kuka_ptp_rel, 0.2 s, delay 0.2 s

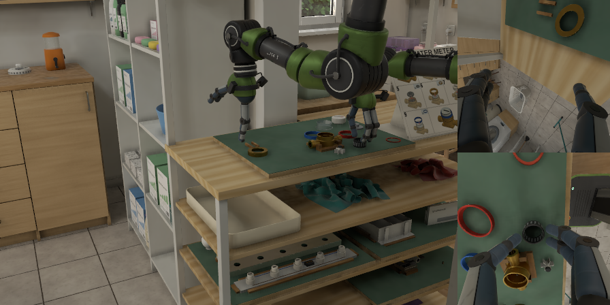R joints -28 2 86 -20 -53 -149, 497 -30 911, 0 0 -100, -100 -7 0, 39, tips 0 -29 145, 12 28 147, -12 27 147. L joints 21 3 102 -1 -110 -2, 515 386 1010, 53 19 -83, -78 -26 -56, 126, tips 0 75 145, 12 -74 147, -12 -74 147. Torso joints 814. Base. Camera -697 778 1360, 90 -29 -34, -32 -95 -3

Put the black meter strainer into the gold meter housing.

R: GRIP(38.7)
